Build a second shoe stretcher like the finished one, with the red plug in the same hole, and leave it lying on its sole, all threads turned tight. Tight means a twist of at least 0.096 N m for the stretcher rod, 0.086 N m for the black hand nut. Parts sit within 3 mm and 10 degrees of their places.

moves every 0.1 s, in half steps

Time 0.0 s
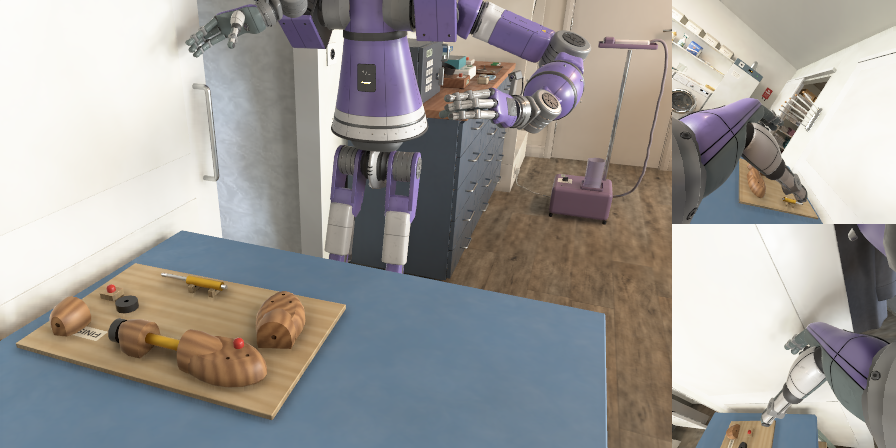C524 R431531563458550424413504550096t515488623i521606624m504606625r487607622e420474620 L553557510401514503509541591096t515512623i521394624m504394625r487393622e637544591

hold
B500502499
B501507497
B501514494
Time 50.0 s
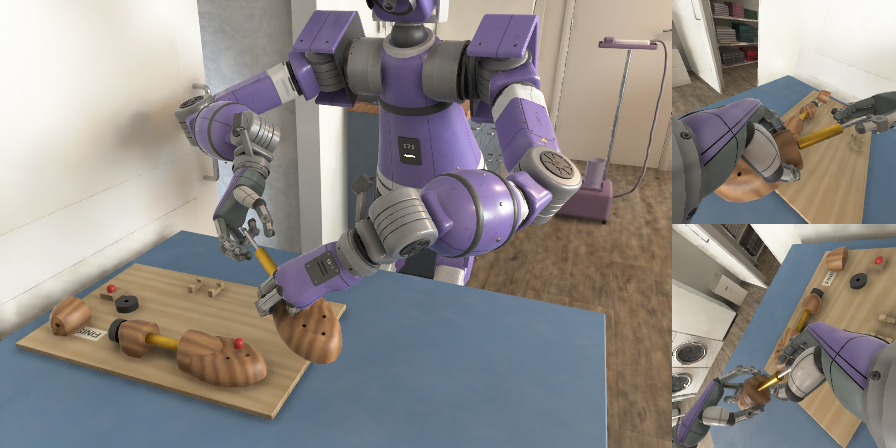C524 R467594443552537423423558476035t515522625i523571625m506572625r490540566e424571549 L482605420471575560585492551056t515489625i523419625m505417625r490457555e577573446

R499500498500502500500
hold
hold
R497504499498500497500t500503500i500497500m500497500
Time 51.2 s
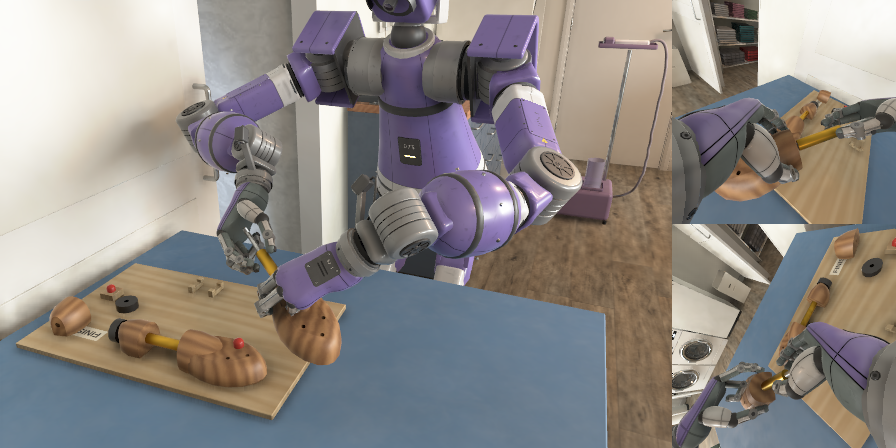C524 R469598438554533423425560473024t515528624i523567626m506566626r490540566e426574546 L482605420471575560585492551056t513489625i525420625m505417625r490457555e577573446

hold
hold
Rt500504500i500495500m500496500
Rt500506500i500493500m500494500
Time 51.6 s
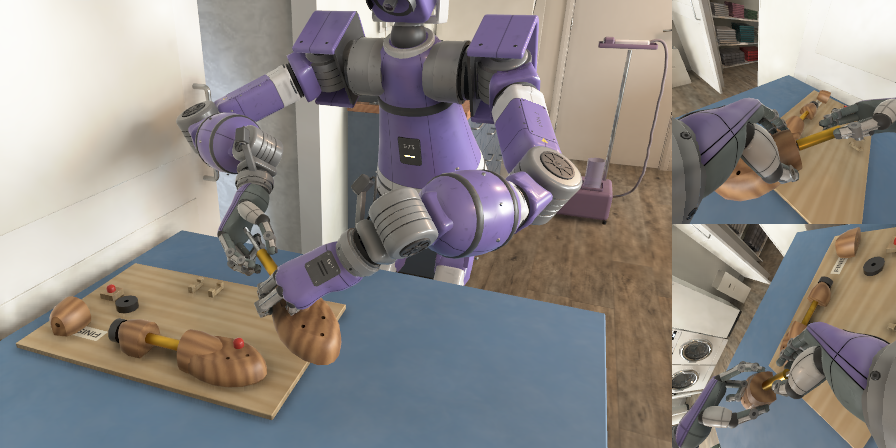C524 R469598437554533423425560473023t515528625i523566626m506565626r490540566e426574545 L482605420471575560585492551056t513489624i525420625m505417625r490457555e577573446

Ri500493500m500494500
Rt500501500i500493500m500494500
Ri500493499m500494499
Ri500493499m500499499
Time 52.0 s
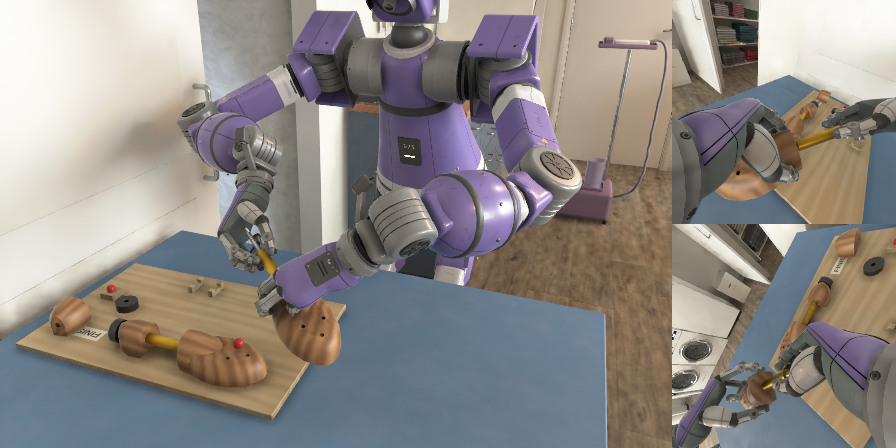C524 R469598437554533423425560473013t515530625i524555626m506559626r490540566e426574545 L482605420471575560585492551056t512489624i525420625m505417625r490457555e577573446

Rt500507499i500497499m500497499 Lt509444477
Rt501515496i499496498m500494497r500500498
Rt502522493i498493497m499490496r500500497
Rt502522491i498492496m499488494
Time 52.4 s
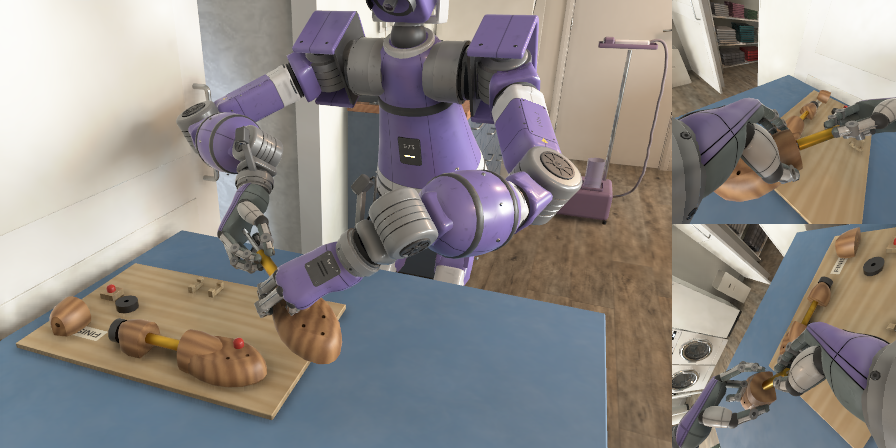C524 R469598437554533423425560473007t516534624i523552624m506559626r490540564e426574545 L482605420471575560585492551056t514489624i525420625m505417625r490457555e577573446

R500500500503502493500t501514495i499495498m499490496r500500497
R500500500523516465500r500500497
R498500501544528435500i499497499 L502496499501500502500
R500500500555532421500t500514496r500500497
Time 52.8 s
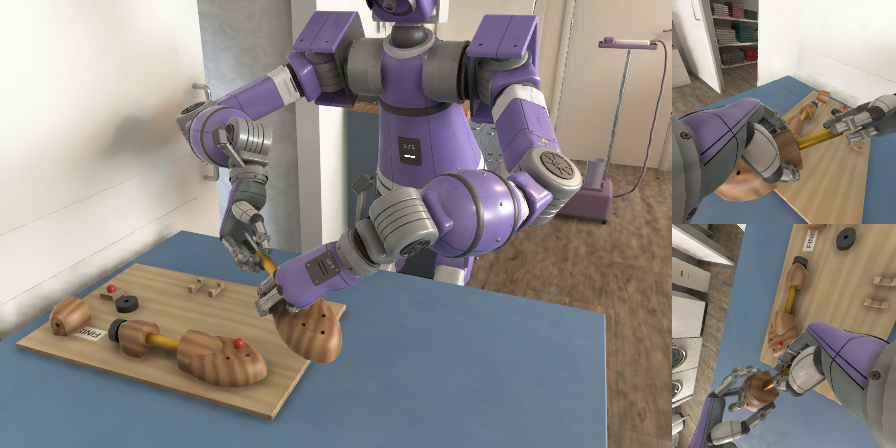C524 R469598437554533422441581493007t516534624i523551624m505559626r490540561e426573542 L482605420471575560586492551056t514489624i525420625m505417625r490457555e577573446

R500500500556534420500t500516495i499496498m500489495
R501500502555534418500t501518494i499495498m500488494r500501497
R501500502555534418500t501520493i499494498m500487494
R500498500555534418500r500501498
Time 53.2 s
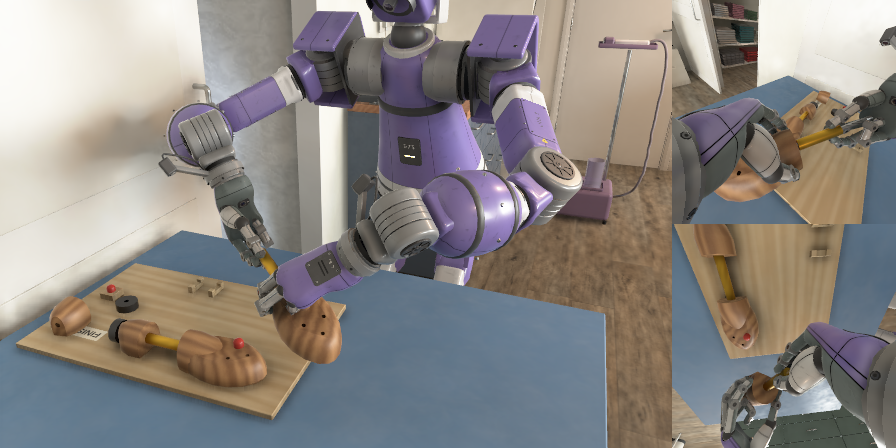C524 R469598437554533422510589545006t515534624i523551624m506559626r490541557e429572535 L482604420471574560586492551056t514489624i525420625m505417625r490457555e577573446

R502498499555534418500m500486494r500501499
R503500501555534418500m500486493r500501499 L500500500
R501500502554534420500
R500500500554534417500
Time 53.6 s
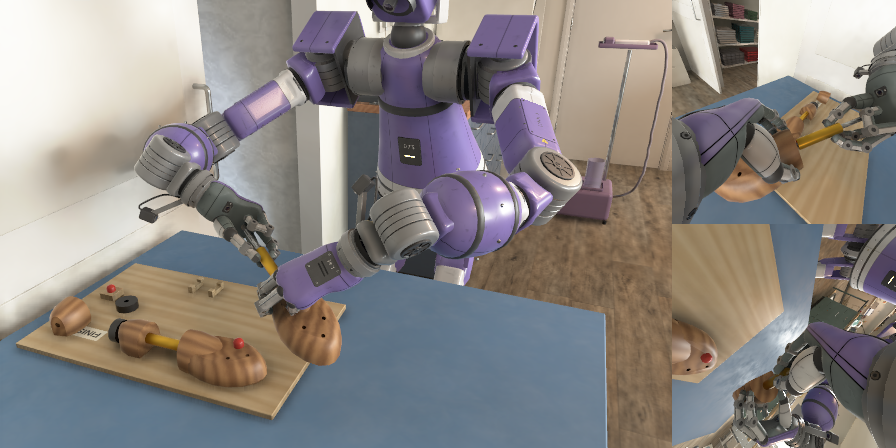C524 R469598437554533423567539563006t515534624i523550624m507560626r490542556e433577530 L482605420470574560585492551056t515489624i525420625m505417625r490457555e577573446

R500498500554534420500
R502498499555534421500 Li495532492m501529491
R500500500555534418500
R500500500554534420500
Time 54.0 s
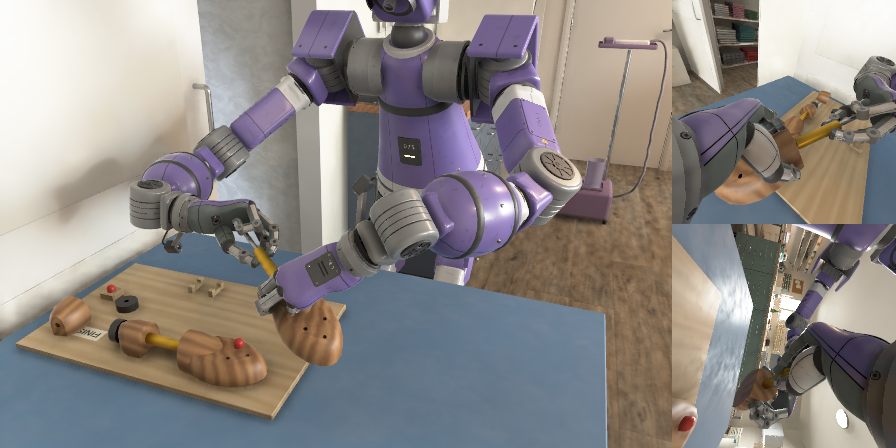C524 R469598437554533423583465544006t515534624i523550624m508560626r490542556e437585531 L482605420470574560585492551056t516489624i523419625m506417625r490457555e577573446

R500500500554536420500 L500498500
R500500500554536420500
R501502502555534418500
R501500502555534418500
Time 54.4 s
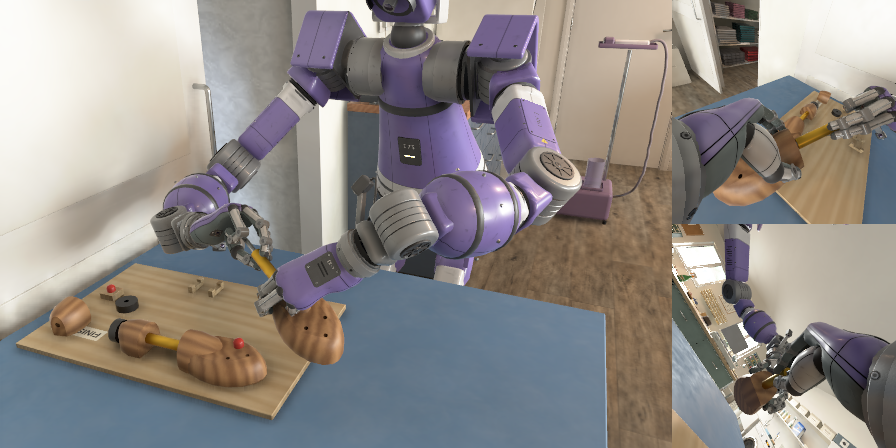C524 R469598437555533423550413498006t515534624i523550624m508560626r490542556e441595542 L482605420470574560585492552055t517489624i522419625m506417625r490457555e577573446

R500500500555534421500
R500500500555536418500t502520492i499496498m498484492r500501500
R501500502555536418500 Lt503445478i499533491
R501500502557536417500
